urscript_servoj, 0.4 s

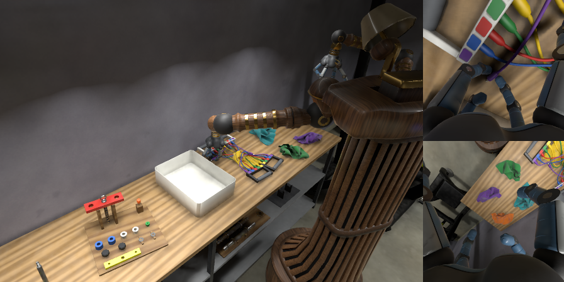R joints 47 107 -70 113 113 -100 43, 570 -152 526, 0 0 -100, 88 47 0, 163, tips 0 -148 155, 79 1 179, 0 35 132, -80 0 179. L joints 75 82 -117 91 80 -64 133, 590 574 19, 0 0 -100, 40 -92 0, 163, tips 0 149 155, 19 0 179, 0 -34 132, -20 0 179. Torso joints 399. Base. Camera -903 1095 1170, 80 -26 -54, -28 -96 5
servoj([0.8173, 1.8661, -1.2291, 1.9755, 1.9753, -1.7493, 0.7580]) # right
rq_move(42) # right
set_thumb([0.000, -0.148, 0.155]) # right
set_index([0.079, 0.001, 0.179]) # right
set_middle([0.000, 0.035, 0.132]) # right
set_ring([-0.080, 0.000, 0.179]) # right
servoj([1.3176, 1.4231, -2.0358, 1.5840, 1.3968, -1.1098, 2.3271]) # left
rq_move(42) # left
set_thumb([0.000, 0.149, 0.155]) # left
set_index([0.019, 0.000, 0.179]) # left
set_middle([0.000, -0.034, 0.132]) # left
set_ring([-0.020, 0.000, 0.179]) # left
set_torso([0.399])
set_base([0.000, 0.000, 0.0000])

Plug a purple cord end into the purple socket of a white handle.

servoj([0.8182, 1.8662, -1.2284, 1.9760, 1.9756, -1.7495, 0.7577]) # right
rq_move(43) # right
set_index([0.080, 0.001, 0.179]) # right
servoj([1.3237, 1.4280, -2.0398, 1.6008, 1.3856, -1.1079, 2.2843]) # left
set_thumb([0.000, 0.148, 0.155]) # left
set_index([0.020, 0.001, 0.178]) # left
set_middle([0.000, -0.034, 0.133]) # left
set_base([0.000, 0.000, 0.0001])
